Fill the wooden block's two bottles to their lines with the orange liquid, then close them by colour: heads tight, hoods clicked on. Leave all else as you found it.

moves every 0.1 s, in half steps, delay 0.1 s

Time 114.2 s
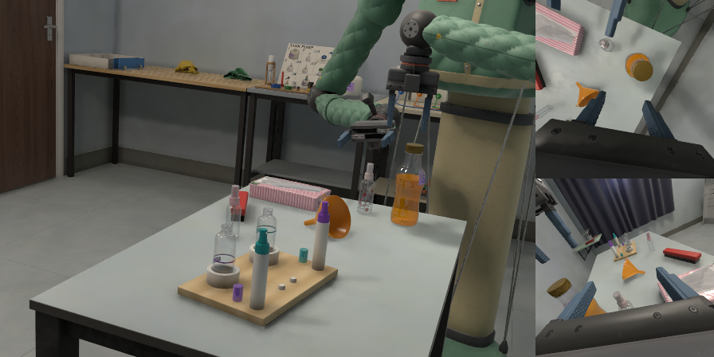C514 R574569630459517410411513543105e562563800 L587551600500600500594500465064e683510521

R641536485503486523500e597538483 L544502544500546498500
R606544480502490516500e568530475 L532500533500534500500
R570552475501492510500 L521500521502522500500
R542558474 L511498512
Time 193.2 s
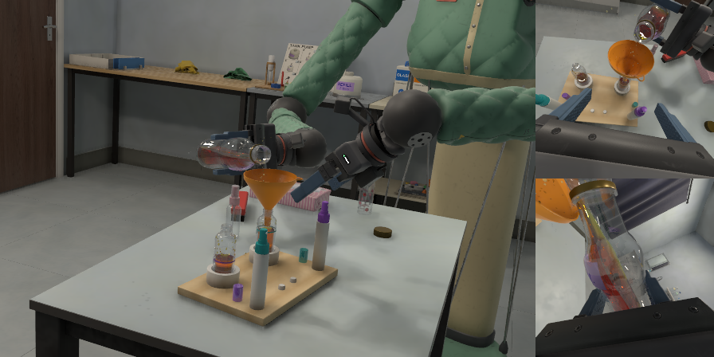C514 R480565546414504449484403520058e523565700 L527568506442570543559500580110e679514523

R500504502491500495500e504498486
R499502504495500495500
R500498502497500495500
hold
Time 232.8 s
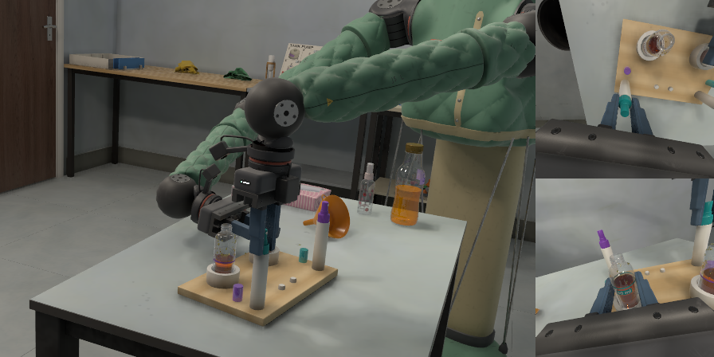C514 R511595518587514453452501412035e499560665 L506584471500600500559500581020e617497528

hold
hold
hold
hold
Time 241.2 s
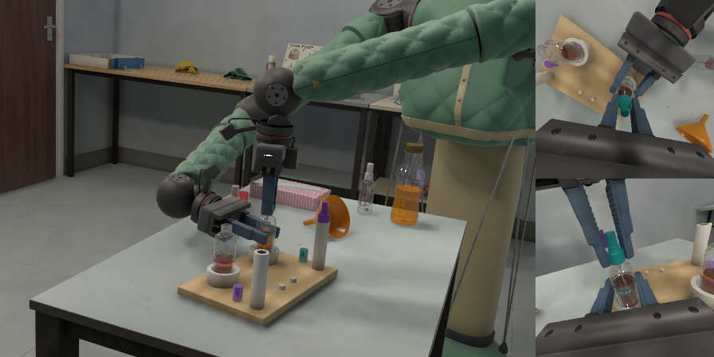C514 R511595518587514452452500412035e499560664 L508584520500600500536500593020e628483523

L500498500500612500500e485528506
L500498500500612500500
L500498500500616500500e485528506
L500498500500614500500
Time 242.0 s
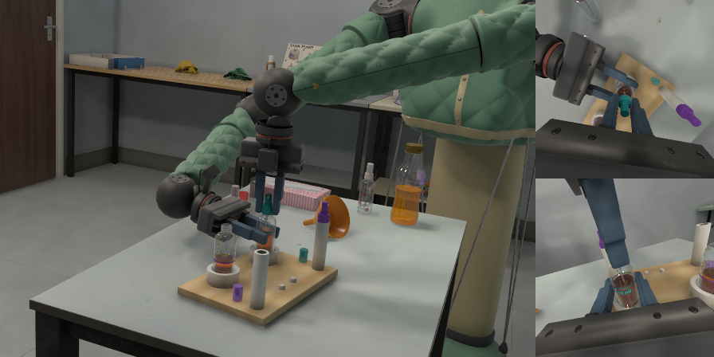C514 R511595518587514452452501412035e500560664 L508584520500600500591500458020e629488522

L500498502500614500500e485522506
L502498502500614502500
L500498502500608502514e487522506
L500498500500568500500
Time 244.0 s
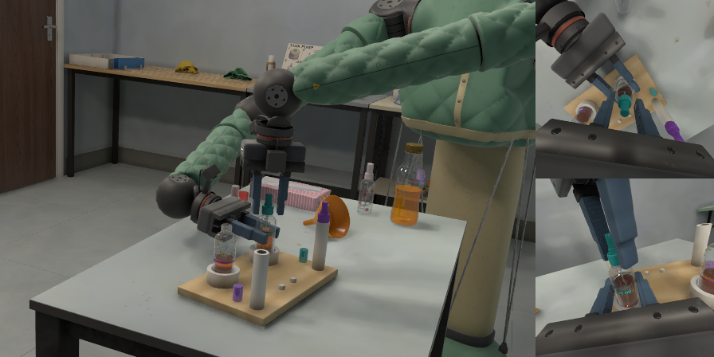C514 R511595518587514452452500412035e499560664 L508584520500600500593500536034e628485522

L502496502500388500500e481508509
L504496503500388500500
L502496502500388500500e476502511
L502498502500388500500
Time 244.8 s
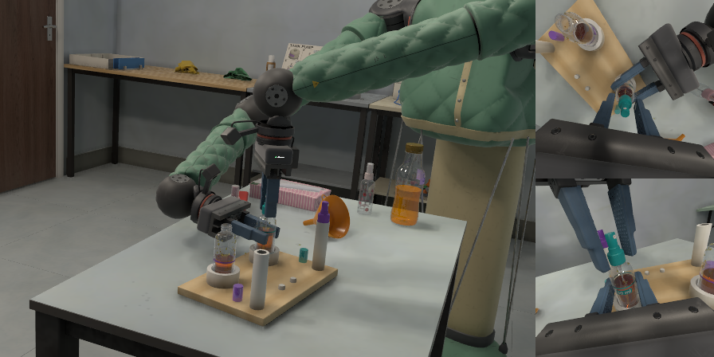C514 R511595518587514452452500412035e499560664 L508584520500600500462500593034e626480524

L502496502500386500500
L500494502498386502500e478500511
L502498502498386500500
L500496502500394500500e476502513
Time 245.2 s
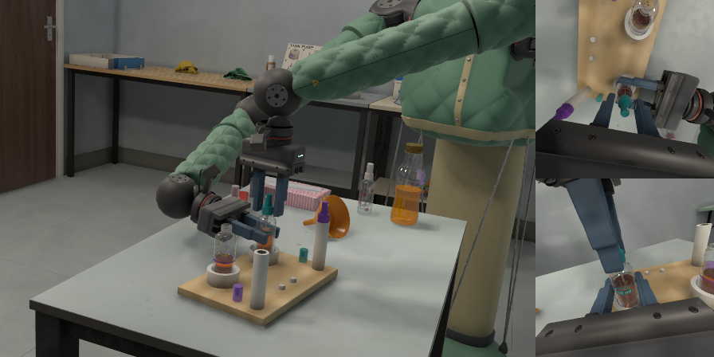C514 R511595518587514452452500412035e499560664 L508584520500600499407501537034e625477525

L502498502500430500500
L500496500500472502500
L502496502
L502496500500500500482
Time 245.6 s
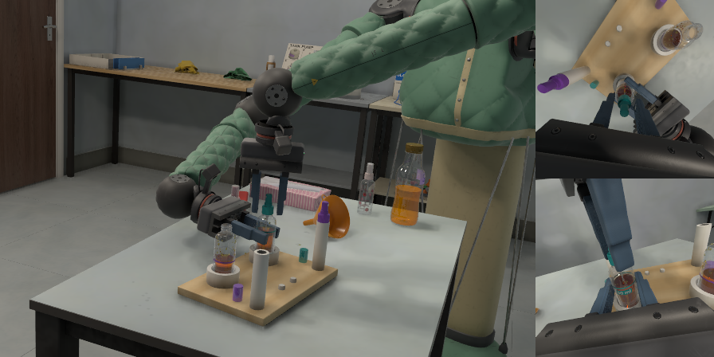C514 R511595518587514452452500412035e499560664 L508584520500600500400500506034e624475525

hold
hold
hold
L502498502500508500493
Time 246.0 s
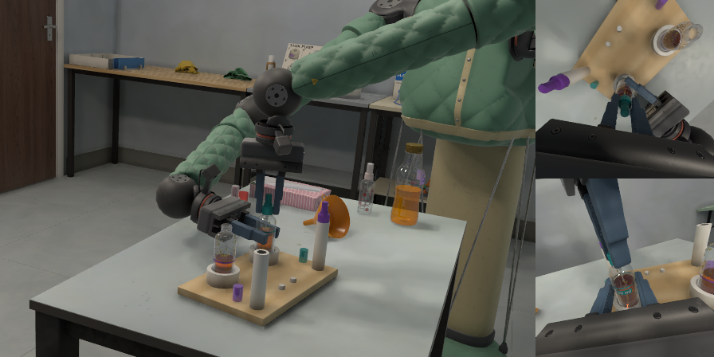C514 R511595518587514452452500412035e499560664 L508584520500600500400500506021e624475525

L502498502500544500500
L502500502500586500500e494534501
L502500502500606500500
L504500501500610500500e492534501
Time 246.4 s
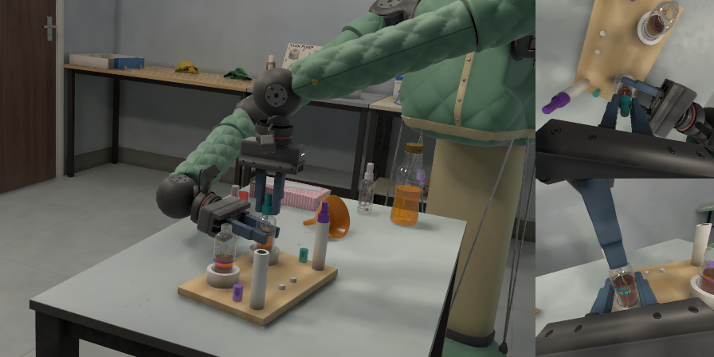C514 R511595518587514452452500412035e499560664 L508584520500600499416501554020e625478524

L504500501500610500500
L502500500500612500500e494536501
L502500500500612498500
L502500500500612498500e487536504
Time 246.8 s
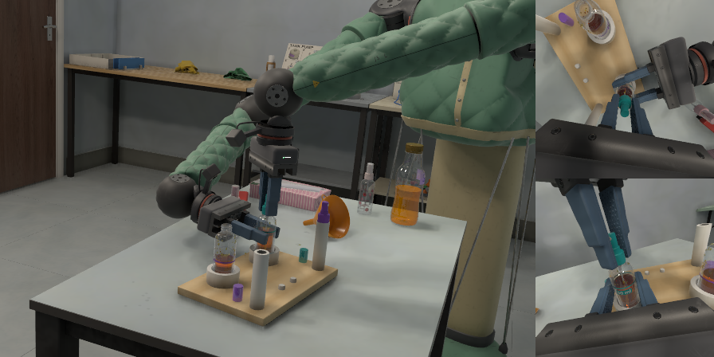C514 R511595518587514452452500412035e499560664 L508584520500600500478500598020e627481523

L502500500500612500500e487530504
L502500500500610500500
L502500500500614500500e489530505
L502500498500614500500
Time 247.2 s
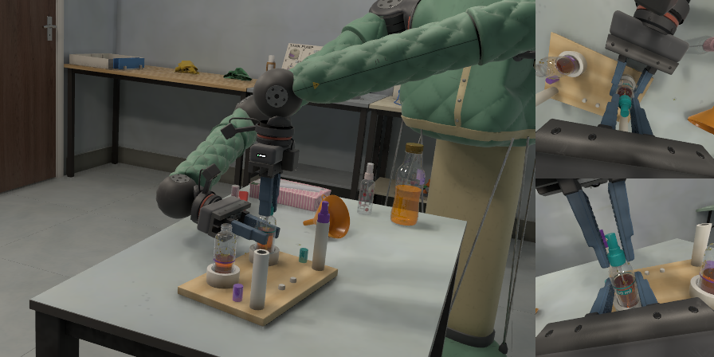C514 R511595518587514452452500412035e499560664 L508584520500600500555500584020e628484523

L502500498498612500500e487532504
L502500498498612500500e483528506
L500500498500614500500
L500500498500612500500e483528508
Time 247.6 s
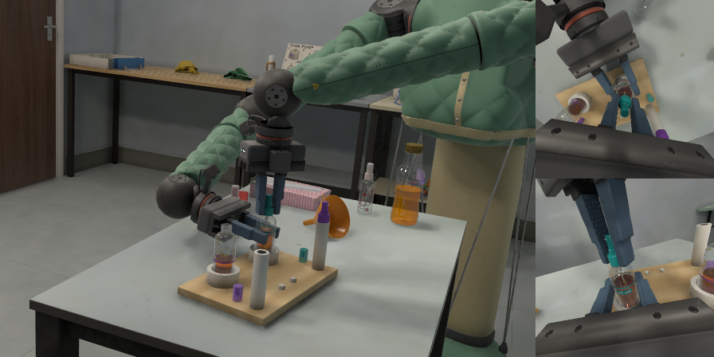C514 R511595518587514452452500412035e500560664 L508584520500600500598500518020e629487522

L500500500498610500500
L500500500498612502500e487522504
L500500500500612502500
L500500500500606500500e489526507
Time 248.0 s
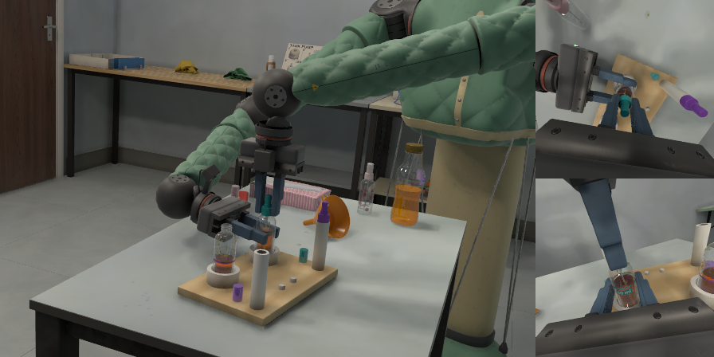C514 R511595518587514452451500413035e499560664 L508584520501600500582500443020e629489522

L500500500498568502500
L500500502500530502500
hold
hold
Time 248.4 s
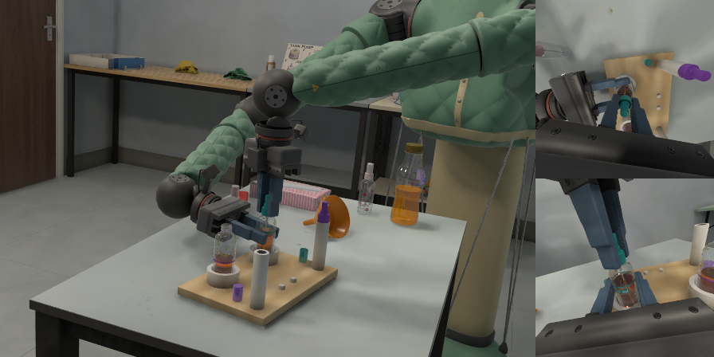C514 R511595518586514451451500413035e499561665 L508584520501600500562500421020e629489522

L500500502500502500518
hold
L500500502500500502500
hold
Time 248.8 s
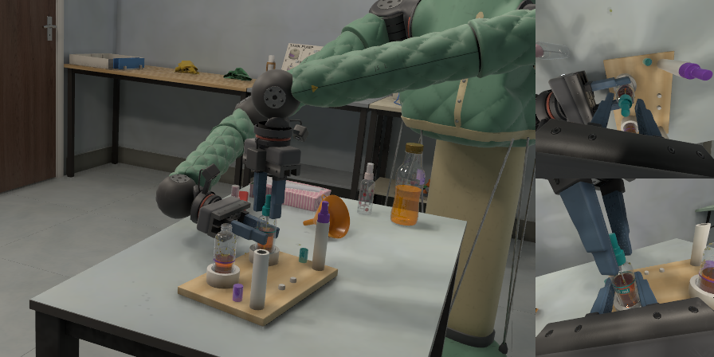C514 R511595518587514452452500412035e499561664 L508585520501600500561500421038e629490522

L502494502
L502484502
L502474502
L502458502500498500500e487490506
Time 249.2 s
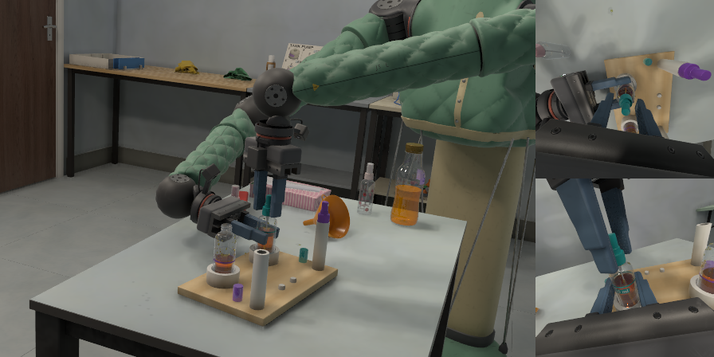C514 R511595518587514452452500412034e499560665 L508582520500600500562500421038e630489522

L504444503500492500492
L508440503500474500500
L516448504500456500500
L522462505500436500500e500486500
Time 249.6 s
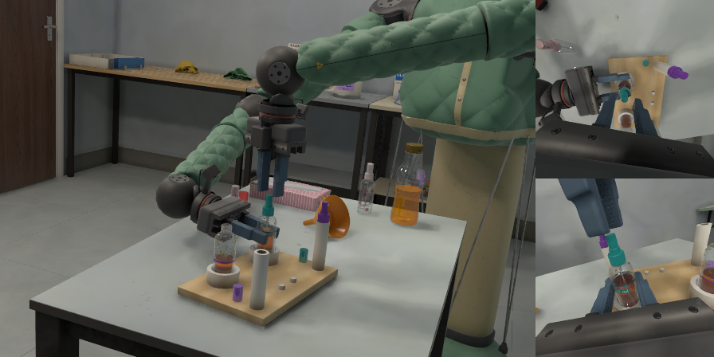C514 R511595518587514452452500412034e499560664 L509572520500600500574500433030e632482521

L526476504500422500500e506488499
L529486506500416500500e508494497
L533492507500412500500e511498495
L533500509500412500500e508498497
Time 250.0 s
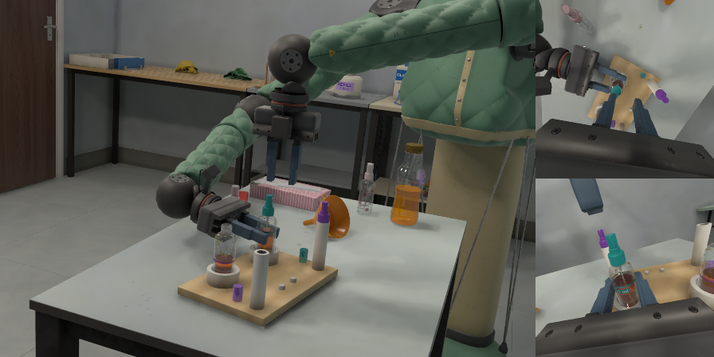C514 R511595518587514452452500412034e499560664 L515569521500600500599500484030e637477519

L533504507500410500500e506504497
L529508508500414500500e502506498
L529514506500412500500e500510498
L527516506500410500500e500514498
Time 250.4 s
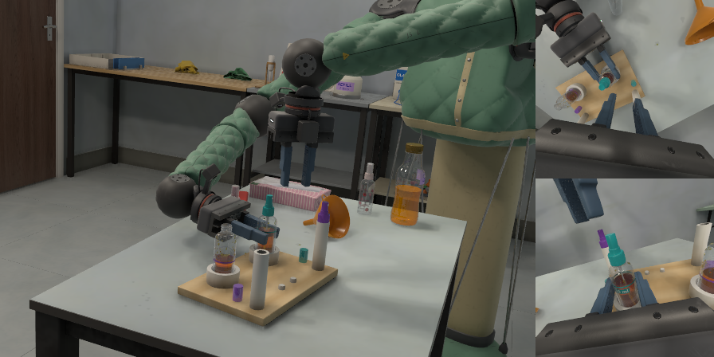C514 R511595518587514452452500412034e499560664 L521571522500600499589500545030e642475518

L525520506500412500500e496514499
L520526505500420500500e492516501
L516532504500430500500e486522502
L511548506500450500500e486534502
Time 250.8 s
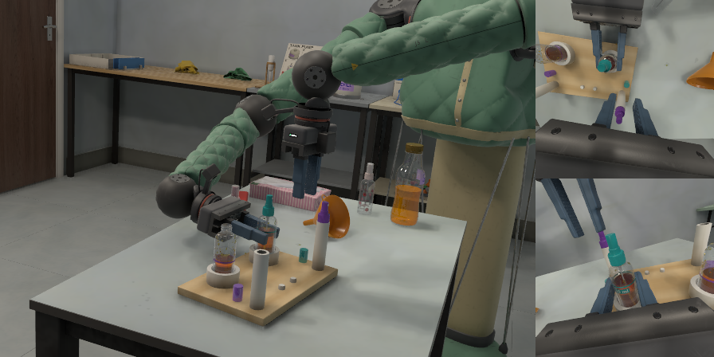C514 R511595518587514452452500412034e499560664 L525577523500600500550500587030e644475517

L507558505500468500500e479544503
L504562503500484500500e475548505
L504564503e477552505
L502548502e479546505
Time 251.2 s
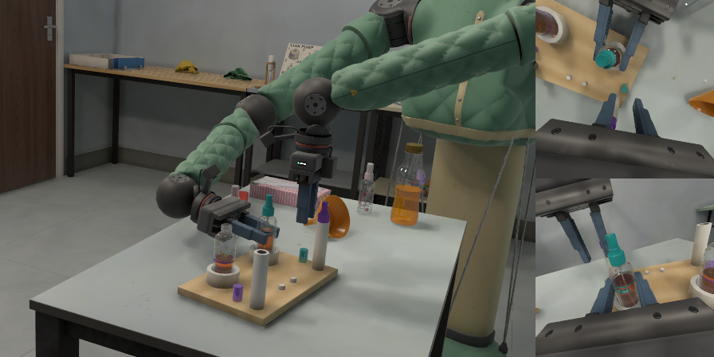C514 R511595518587514452452500412034e499560664 L526590523500600500536500593030e642482517

L502530500e481532505
L500510500
hold
hold
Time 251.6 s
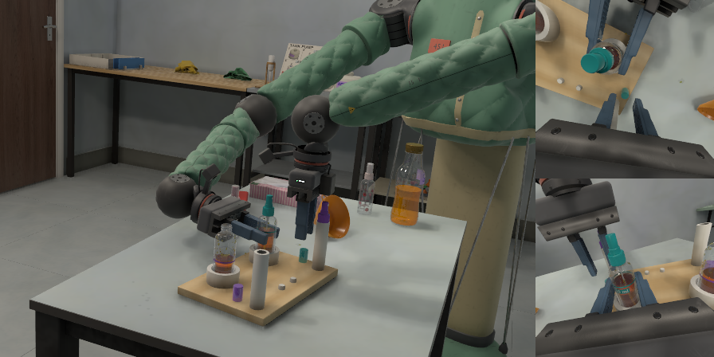C514 R511595518587514452452500412034e499560664 L526595523500600500536500593030e641484517

hold
hold
hold
hold
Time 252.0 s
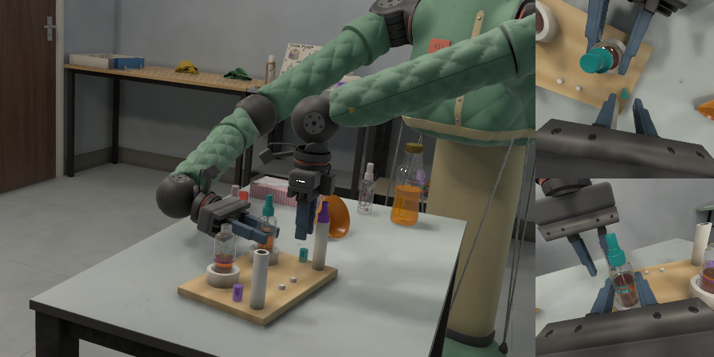C514 R511595518587514452452500412034e499560664 L526595523500600500536500593030e641484517

hold
hold
hold
hold
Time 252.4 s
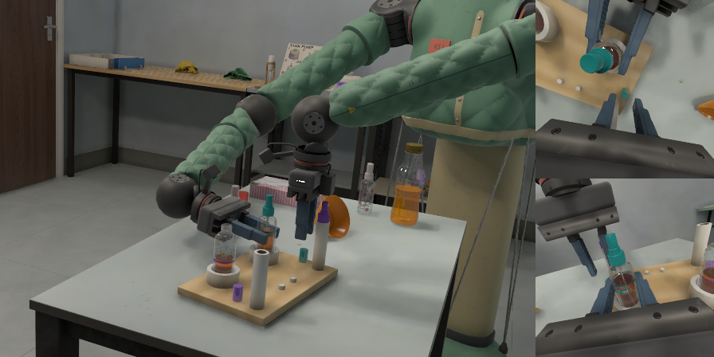C514 R511595518587514452452500412034e499560664 L526595523500600500536500593030e641484517

L500500502
L500506502
L502516502
L502524502
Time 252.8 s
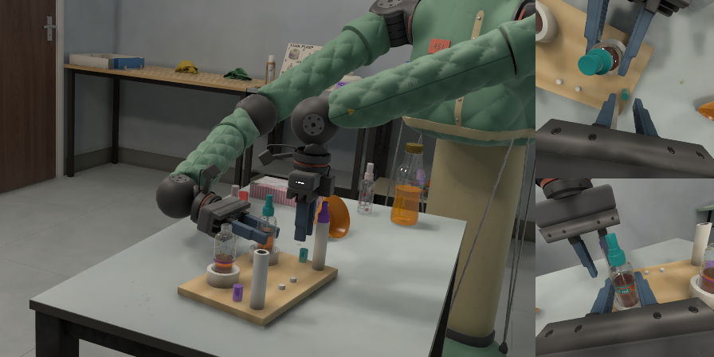C514 R511595518587514452452500412034e499560664 L526596523500600500536500593030e641485517

L502528502
L502528502
L502526502500500500500
L500524502
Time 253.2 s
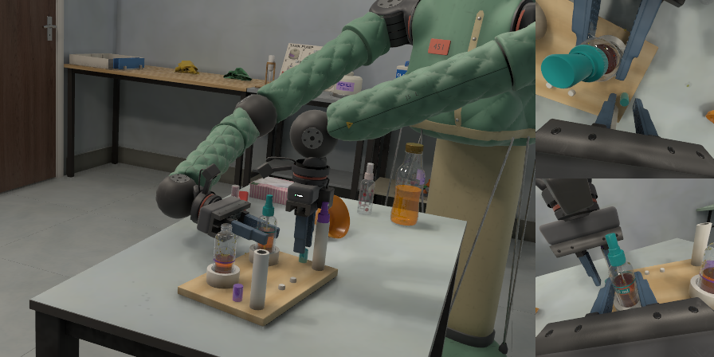C514 R511595518587514452452500412034e499560664 L526603523500600500536500593030e640490517

L500516502
L500510502500500500481
hold
hold
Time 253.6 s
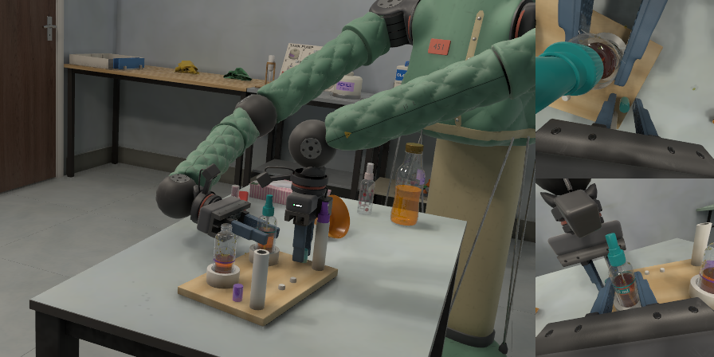C514 R511595518587514452452500412034e499560664 L526606523500600500536500593024e639492518

L502496502
hold
hold
L502496502500500500494
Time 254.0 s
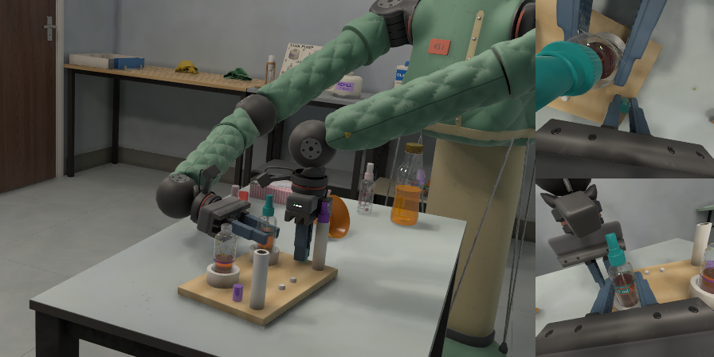C514 R511595518587514452452500412034e499560664 L526606523500600500536500593016e639492518

L502490502e483508506
L500478502e489500505
L500456502e494490501
L502436500e502480500
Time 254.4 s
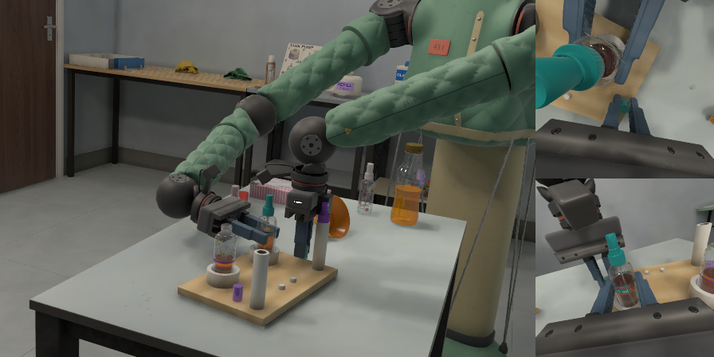C514 R511595518587514452452500412034e499560664 L526602523500600500536500593015e640489517

L502412500e502466500
L500396500500502500500e504458501
L494388501500508500500e502460502
L484390500500516500500e489464507
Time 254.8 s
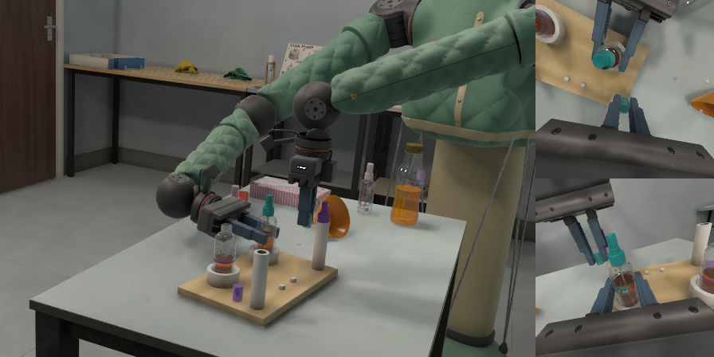C514 R511595518587514452452500412034e499560664 L526583523500600500538500592015e643478517

L466408499500532500500e472480512
L448428495500544500500e451498517
L436460493500550498500e434518523
L434486493500550500500e426530526
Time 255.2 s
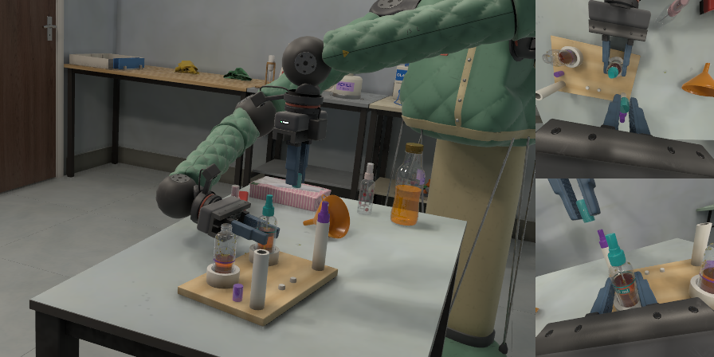C514 R511595518587514452452500412034e499560664 L516568522500600500562499578015e637474519

L446512497500542500500
L466522497498528502500
L486520498498514502500
R504496501 L496514499
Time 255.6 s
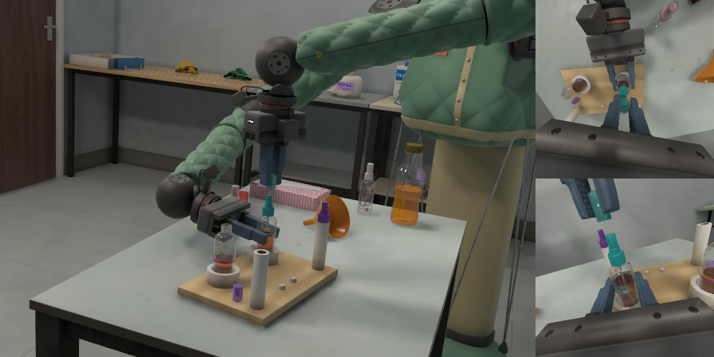C514 R511595518587514453452500412034e499560664 L508572521500600500578500562015e630478522

hold
hold
hold
hold
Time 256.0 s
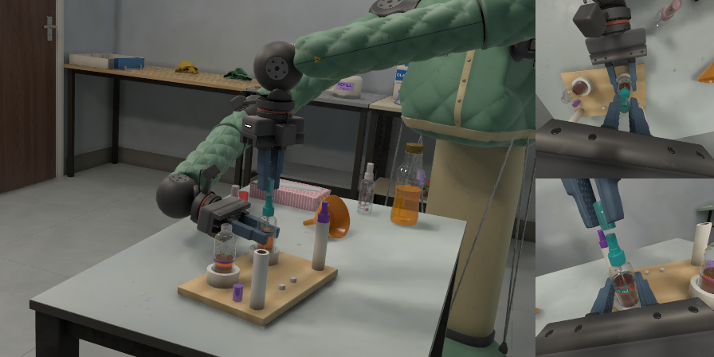C514 R511595518587514452452500412034e499560664 L507573521500600500578500562015e629479522

hold
L504496501
hold
hold
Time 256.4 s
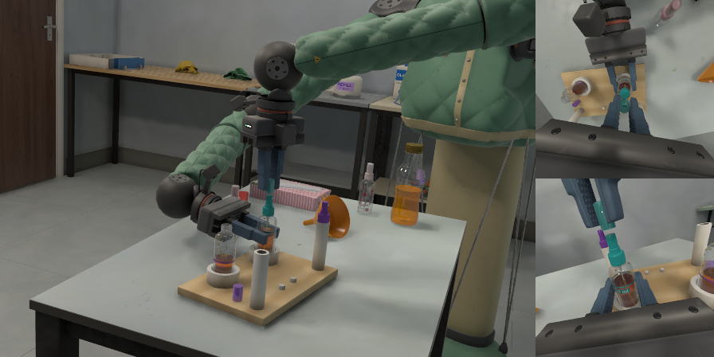C514 R511595518587514452452500412034e499560665 L508573521500600500578500562015e630479522

hold
hold
hold
hold
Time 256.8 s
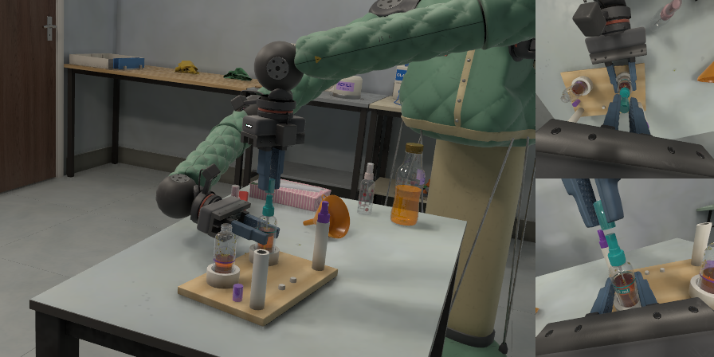C514 R511595518587514452452500412034e499560665 L508573521500600500578500562015e630479522

hold
hold
hold
L502498502
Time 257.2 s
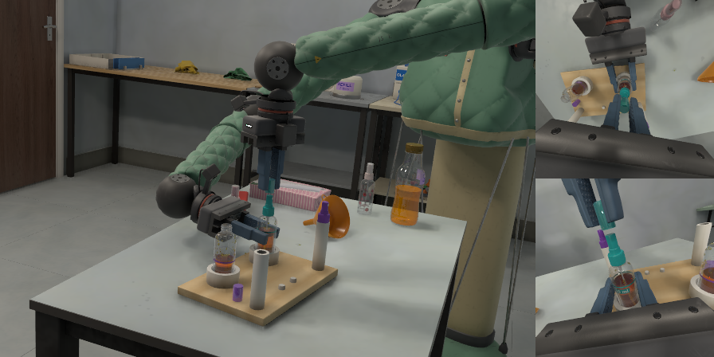C514 R511595518587514452452500412034e499560665 L508573521500600500578500562015e630479522

hold
L504502503
L504506503
L502512502
